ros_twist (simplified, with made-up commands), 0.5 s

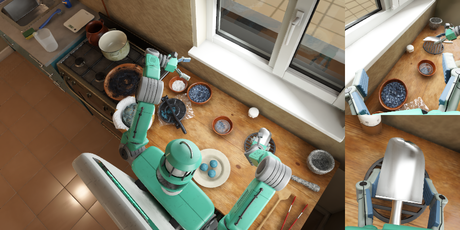R 587 -101 90, 69 18 -71, 26 -96 1, 71. L 528 383 394, 58 -69 -43, -71 -69 14, 116. Base. Camera -53 -284 1556, 25 41 -88, 72 -68 -11

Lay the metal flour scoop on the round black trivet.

right_twist: {linear: {x: 0.002, y: -0.006, z: -0.002}, angular: {x: 0.01, y: 0.00, z: 0.00}}
right_gripper: {position: 0.061}
left_twist: {linear: {x: 0.000, y: 0.000, z: 0.000}, angular: {x: 0.00, y: 0.00, z: 0.00}}
left_gripper: {position: 0.116}
cmd_vel: {linear: {x: 0.000, y: 0.000}, angular: {z: 0.000}}
